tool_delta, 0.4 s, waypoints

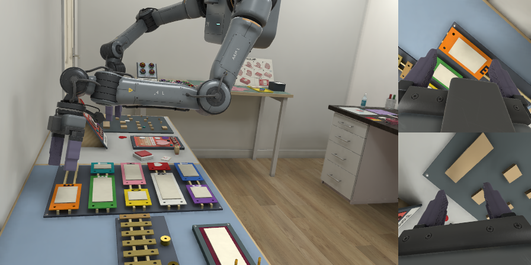R -345 395 1523, 0 100 0, 31 0 95, 64. L -313 349 830, -5 95 -32, -65 21 73, 94. Base. Camera 1276, 3 27 96, 100 -10 0

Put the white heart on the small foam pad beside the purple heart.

R597531510499500509499 L500500500 B500500500
